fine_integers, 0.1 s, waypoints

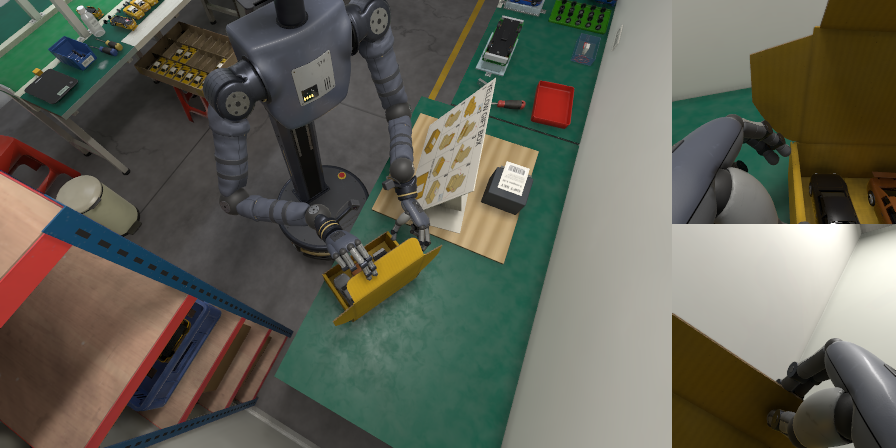R 615 -200 1062, 95 -4 -30, 30 -2 95, 0, tips 15 40 125, 24 55 125, 6 54 125, -10 43 56, -22 42 51. L 578 -24 898, 29 -61 -73, -95 -24 -18, 64, tips 15 -7 124, 24 -86 125, 6 -87 125, -10 -40 66, -22 -39 59. Base. Camera 759 -352 1815, -36 20 -91, 59 80 -6
61519,-20047,106183,14643,13926,10260,0,1516,3996,12474,2356,5473,12549,642,5383,12508,-977,4254,5578,-2217,4229,5086,57837,-2409,89770,20523,-17107,9487,6450,1481,-709,12367,2388,-8649,12519,613,-8670,12548,-1023,-3995,6578,-2155,-3862,5917,0,0,0

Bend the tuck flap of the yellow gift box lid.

61588,-20173,106061,14019,13353,10698,0,1815,6704,11248,2074,4158,12027,527,4245,11843,-991,4201,5632,-2187,4230,5084,57804,-2438,88818,20579,-17299,9394,6961,331,-121,12220,2386,-8667,12518,610,-8688,12550,-1027,-4003,6562,-2086,-3876,5839,0,0,3
